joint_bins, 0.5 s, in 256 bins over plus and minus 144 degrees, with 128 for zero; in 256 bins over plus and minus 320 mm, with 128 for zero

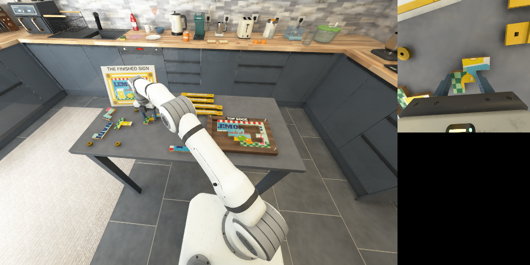R joints -49 60 45 0 75 47, 542 551 20, 0 0 -100, 4 -100 0, 58. Torso joints 448. Base. Head 9 50. Camera 0 162 594, 63 10 -77, 15 -99 0

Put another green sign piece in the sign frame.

128 126 128 128 130 128 113 128 128 128 128 128 128
